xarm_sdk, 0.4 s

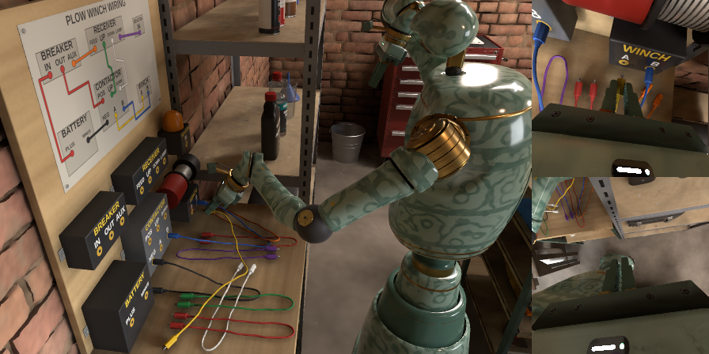R 264 -105 418, 32 12 -94, 35 -94 0, 6. L 655 212 67, 62 18 -77, 26 -97 -1, 13. Base. Camera 64 1118 794, 35 -79 -50, -92 -40 0
right.set_servo_cartesian([264.1, -105.3, 418.1, 180.0, -20.2, 20.2])
right.set_gripper_position(47)
left.set_servo_cartesian([655.5, 211.6, 67.2, -179.2, -40.0, 14.6])
left.set_gripper_position(103)
base.move(0.0, 0.0, 0.0)

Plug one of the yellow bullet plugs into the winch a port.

right.set_servo_cartesian([263.9, -105.0, 418.1, 180.0, -20.2, 20.2])
right.set_gripper_position(62)
left.set_servo_cartesian([669.1, 216.4, 60.6, -179.9, -40.1, 15.0])
left.set_gripper_position(3)
base.move(-0.1, 0.0, 0.0)
